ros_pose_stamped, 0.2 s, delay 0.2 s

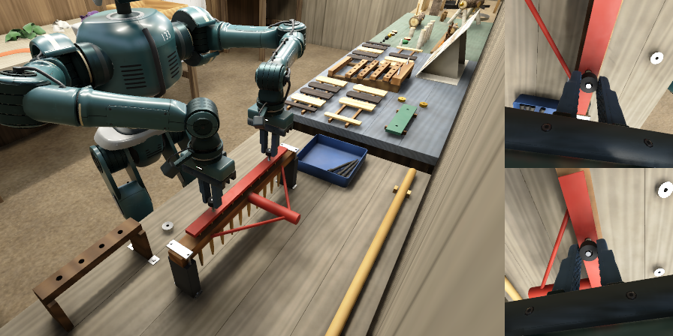R 516 -127 203, 0 1 -100, -99 -17 -1, 21. L 477 109 203, 0 1 -100, -98 -18 0, 21. Base. Camera 953 -438 702, -56 56 -61, 71 70 -1
right_pose: {position: {x: 0.5163, y: -0.1270, z: 0.2027}, orientation: {x: -0.765, y: 0.644, z: 0.000, w: 0.003}}
right_gripper: {position: 0.0208}
left_pose: {position: {x: 0.4771, y: 0.1091, z: 0.2032}, orientation: {x: -0.768, y: 0.640, z: 0.004, w: 0.003}}
left_gripper: {position: 0.0208}
base: {forward: 0.0000, left: 0.0000, turn_left: 0.000}

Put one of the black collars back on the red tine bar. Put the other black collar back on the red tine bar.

right_pose: {position: {x: 0.5163, y: -0.1270, z: 0.1926}, orientation: {x: -0.765, y: 0.644, z: 0.000, w: 0.004}}
right_gripper: {position: 0.0000}
left_pose: {position: {x: 0.4772, y: 0.1091, z: 0.1941}, orientation: {x: -0.768, y: 0.640, z: 0.004, w: 0.003}}
left_gripper: {position: 0.0000}
base: {forward: -0.0001, left: 0.0000, turn_left: 0.000}
